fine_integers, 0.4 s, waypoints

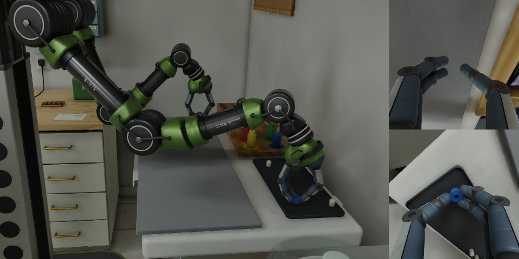R 706 -449 45, 0 1 -100, -87 50 0, 10, tips 0 -13 145, 12 17 147, -12 12 146. L 530 121 80, 0 0 -100, 100 1 0, 19, tips 0 18 145, 12 -17 146, -12 -17 146. Base. Camera 342 -1245 513, 12 93 -34, 99 -12 2
70596,-44863,4526,-15681,27206,95,1036,0,-1260,14477,1151,1728,14655,-1152,1245,14629,53011,12114,8027,-22078,-22346,-33,1858,0,1842,14499,1151,-1726,14611,-1152,-1726,14607,0,0,0

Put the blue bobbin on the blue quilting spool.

70661,-44337,6998,-15678,27207,94,0,0,-520,14145,1151,929,14433,-1152,620,14399,53032,12106,8015,-22076,-22345,-35,1924,0,1848,14496,1152,-1735,14606,-1151,-1735,14602,1,5,-3
